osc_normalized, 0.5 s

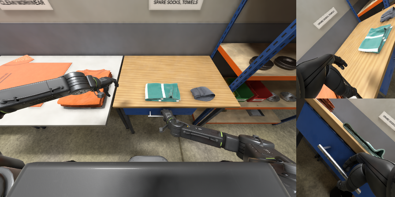R 429 -110 740, 26 5 -96, 94 20 27, 33, tips 12 16 104, 20 63 105, 5 60 105, -8 34 56, -18 32 50. L 483 200 972, 12 -6 -99, -90 42 -13, 60, tips 12 -3 104, 20 -76 105, 5 -76 105, -8 -34 55, -18 -33 50. Base. Head 0 55. Camera 124 1 1403, 57 0 -82, 0 -100 0

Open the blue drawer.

[0.009, 0.000, -0.036, 0.000, 0.000, 0.000, 0.47, 0.000, 0.037, 0.000, 0.000, -0.045, 0.003, -0.001, -0.066, 0.000, 0.000, 0.000, 0.000, 0.000, 0.000, 0.000, 0.001, 0.000, -0.001, 0.000, 0.000, 0.000, -0.49, 0.000, 0.000, 0.000, 0.000, 0.000, 0.000, 0.000, 0.000, 0.000, 0.000, 0.000, 0.000, 0.000, 0.000, 0.000, 0.000, 0.000, 0.000, 0.000, 0.000]
